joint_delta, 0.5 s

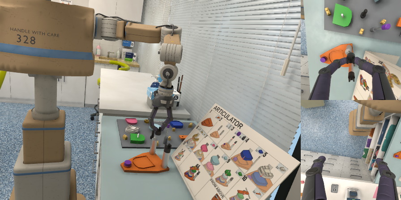R joints 143 28 -98 117 -84 49 89, 285 -196 424, 0 0 -100, 0 100 0, 126, tips 0 -74 146, 0 74 147. L joints 98 61 -114 92 -74 4 36, 370 458 138, -1 0 -100, -10 100 0, 14, tips 0 15 145, 0 -15 145. Torso joints 675. Base. Camera 1106 102 509, -88 36 -30, 33 93 15

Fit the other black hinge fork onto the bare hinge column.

L483503508519513489553486t500474485i500539474
